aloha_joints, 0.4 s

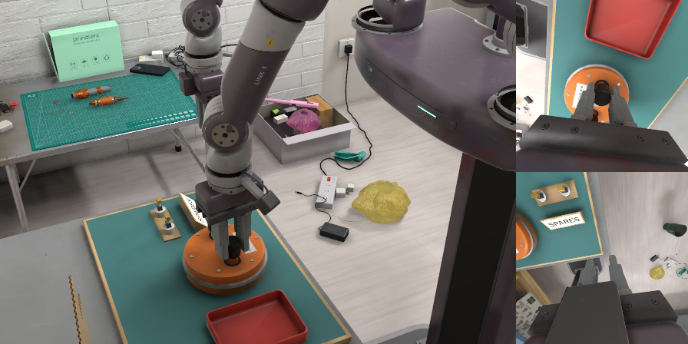R joints 13 32 26 107 0 17 -13, 394 -262 152, -1 0 -100, 1 -100 0, 26. L joints -23 50 25 80 -1 25 -59, 458 20 93, 0 0 -100, 99 13 0, 27. Torso joints 813. Base. Camera 718 757 755, -32 -77 -56, -92 39 -1
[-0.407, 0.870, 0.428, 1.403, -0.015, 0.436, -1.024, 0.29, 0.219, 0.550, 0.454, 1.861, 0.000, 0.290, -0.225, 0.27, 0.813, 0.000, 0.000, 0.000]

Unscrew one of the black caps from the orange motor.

[-0.407, 0.870, 0.430, 1.393, 0.001, 0.443, -0.119, 0.18, 0.220, 0.552, 0.453, 1.859, 0.001, 0.290, -0.227, 0.27, 0.813, 0.000, 0.000, 0.000]
